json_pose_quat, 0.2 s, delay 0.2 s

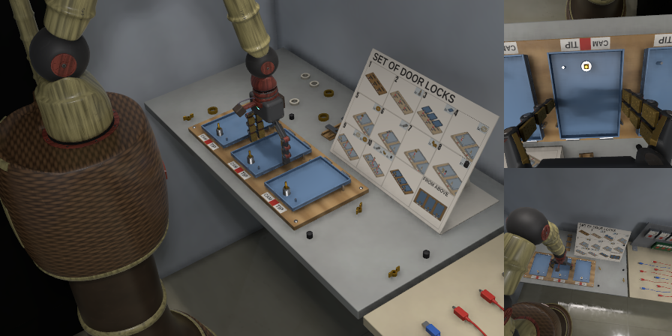R 500 26 848, 0 0 -100, -24 97 0, 132. Base. Camera 86 -1443 1959, 19 77 -61, 95 -31 -10
{"arm": {"position": [0.500, 0.026, 0.848], "rotation": [0.002, -0.119, 0.993, 0.001], "gripper": 0.132}, "base": [0.000, 0.000, 0.000]}

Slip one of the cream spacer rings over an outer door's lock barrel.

{"arm": {"position": [0.516, 0.052, 0.917], "rotation": [0.001, -0.117, 0.993, 0.002], "gripper": 0.092}}
